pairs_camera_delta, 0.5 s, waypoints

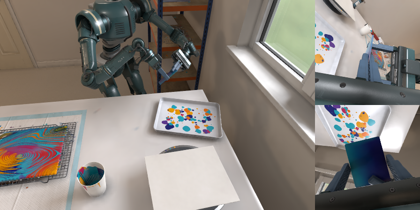R 40 -153 1063, 64 68 35, -14 -34 93, 79. L 82 -178 1066, -49 71 -51, -64 -69 -34, 1. Camera 1634, 1 -75 -66

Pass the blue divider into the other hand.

R: position x=+1 y=+1 z=+1 rotation rx=-0.1 ry=+0.0 rz=+0.1 grip=+17 | L: position x=-1 y=-1 z=-1 rotation rx=+0.0 ry=-0.1 rz=+0.2 grip=-1
